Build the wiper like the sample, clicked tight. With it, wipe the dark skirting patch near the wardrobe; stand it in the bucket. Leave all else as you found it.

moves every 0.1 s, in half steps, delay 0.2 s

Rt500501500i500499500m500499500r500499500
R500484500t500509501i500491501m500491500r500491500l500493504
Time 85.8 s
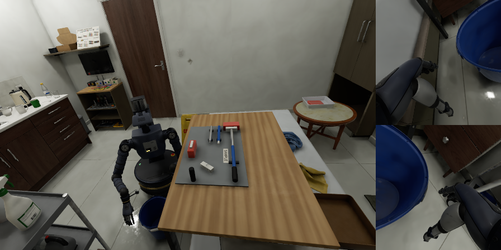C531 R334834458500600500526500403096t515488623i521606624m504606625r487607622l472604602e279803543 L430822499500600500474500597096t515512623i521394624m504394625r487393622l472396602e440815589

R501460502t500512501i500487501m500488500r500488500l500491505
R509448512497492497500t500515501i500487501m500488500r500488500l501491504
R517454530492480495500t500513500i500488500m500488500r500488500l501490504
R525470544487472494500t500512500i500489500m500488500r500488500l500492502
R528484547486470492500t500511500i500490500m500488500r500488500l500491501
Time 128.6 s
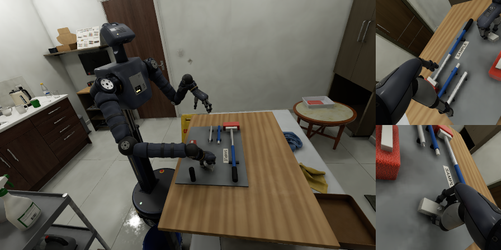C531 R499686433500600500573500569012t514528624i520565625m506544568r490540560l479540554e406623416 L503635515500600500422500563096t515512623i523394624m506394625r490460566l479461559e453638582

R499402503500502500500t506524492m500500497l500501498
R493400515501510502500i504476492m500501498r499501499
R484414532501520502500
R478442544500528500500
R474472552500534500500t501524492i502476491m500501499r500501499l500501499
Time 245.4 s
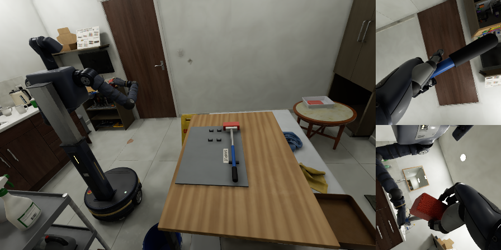C531 R300610651412527539456424453032t515513625i515576625m507545564r490543556l478542552e358630571 L213626698486444582462427443000t565403579i522461561m505461553r488462548l472461558e178644574

Rt500497500m500499507r500499503l501498506 Le441480530
Rt500502500m500500505r500498506 Le435474539
Rm500501503l500500503 Le434470541
R500500500m500500502r500498503l501500502 L500498500499502498500e438466544
Rr500500502 Le431456555
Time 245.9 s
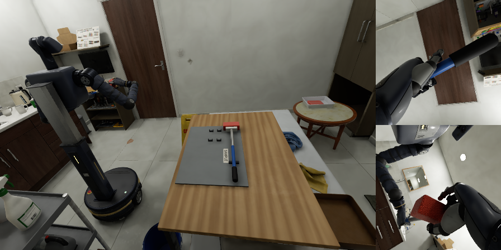C531 R300610651412528539456424453042t515507624i515585625m507544573r490541564l478539558e358630571 L213626698485443581462428442000t565403579i522462561m505461553r488462548l472461558e166640581

Rr500500501 Le440454556
Rr500500501l500500501 Le453456552
R509496495 L492502503e460460542
R529490487 L477506508499500503500e470470522
R549486478497502499500 L476506509502500510500e481484507
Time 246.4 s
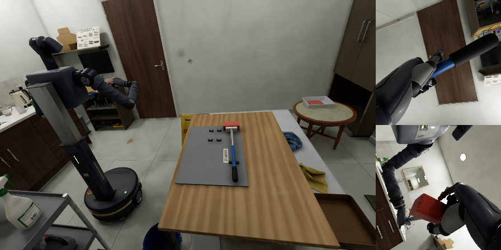C531 R301610651412527539456424453042t515508624i515585625m507543574r490540566l479539560e359630571 L212626698486443581462428442000t565403579i522462561m505461553r488462548l472462558e152628595

R559484470489508493500 L500500500506498521500e500498504
R558484468482512487500 L524494491509498529500
R547486472479516484500 L539490485510498533500
R535490479477518483500 L541488485508496533500
R525494482476518481500e543452450 L544488486508496533500
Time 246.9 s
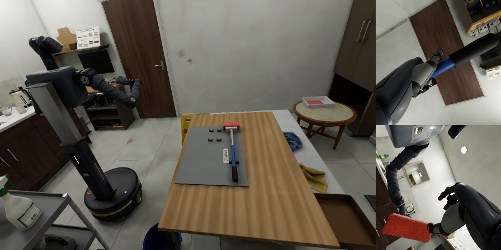C531 R315606644418539542446423465042t515508624i515585625m507543574r490540566l479539560e368623560 L214625697498436577479425437000t565403579i522462560m505461553r488462548l472462558e151627597

R521494482476518481500e540448453 L543486484508496533500
R521494482477518483500e535448455 L545486483508498533500
R522496483477518483500 L549486482511498534500
R520496484477518483500 L549486482511498534500
R520496484477518483500 L552488479508498533500
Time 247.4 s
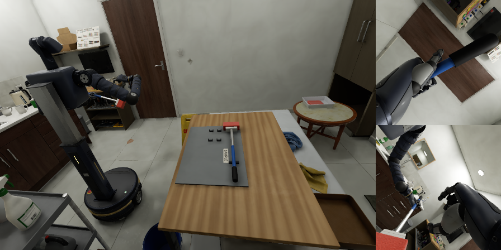C531 R322606639434561543430429493042t515508624i515585625m507543574r490540566l479539560e379609548 L227622693519432571506429430000t565403579i522462560m505461553r488462548l472462558e157630600

R520496484477518483500 L556488477508496533500
R518496485476518481500 L559488476510496533500e529510515
R518496485478518480500 L563488475511498534500
R519496487479518482500 L567490473509498535500
R519496487477520483500 L572492471509498535500
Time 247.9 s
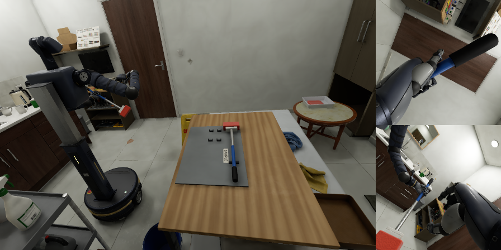C531 R328605635453580538420443520042t515508624i515585625m507543574r490540566l479539560e384596540 L243619686539435565530443424000t565403579i522461560m505461553r488462548l472462558e165633603

R520496484476520481500 L578492469511498534500
R520496484476518481500 L583494465511498534500e553514510
R520496486477518483500 L588496461508496533500e557514511
R519498489477518483500 L594498461508496533500
R519498487476518481500 L596498460508498533500
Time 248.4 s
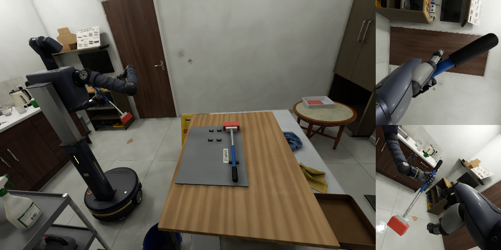C531 R334605631473593525418464544042t515508624i515585625m507543574r490540566l479539560e386588537 L265618677558446561549463421000t565403579i522461560m505461553r488462548l472462558e178637605

R519498487476518481500 L597500458507498531500e568506511
R519498487477518485500 L597502456509498531500e571502512
R514498491482514487500 L597502458509498531500e576502504
R509498495488508492500 L597502458507498530500e579502494
R505500496494504496500 L599502457507498530500e581498494
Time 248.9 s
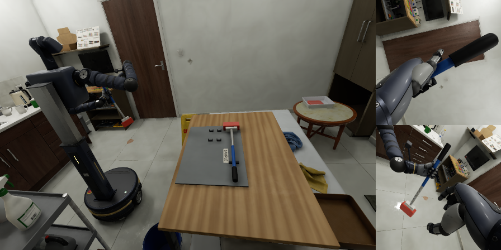C531 R339605627490599509423487562042t515508624i515585625m507543574r490540566l479539560e388582538 L292619666571460558558487420000t565403579i522461560m505461553r488462548l472462558e197639607

L592502460506500528500e573488507
L571500467506500521500e556482520
R498498501 L546500481504500516500e539482520
L521500492e519490512
hold
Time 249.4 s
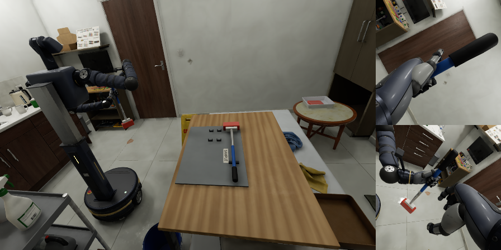C531 R340605627492599506424490564042t515508624i515585625m507543574r490540566l479539560e388581539 L314620657577473557561504421000t565403578i522461560m505461553r488462548l472462558e215636609

hold
L497498499501500502500
hold
L500498500
hold
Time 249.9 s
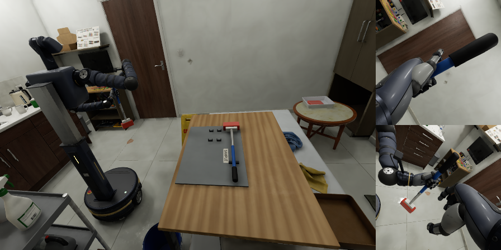C531 R340605627492599506424490564042t515508624i515585625m507543574r490540566l479539560e389581539 L314620657578474557560506421000t565403578i522461560m505461553r488462548l472462558e215636609

hold
R497500499
R496500500 L500498500
hold
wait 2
B502500501
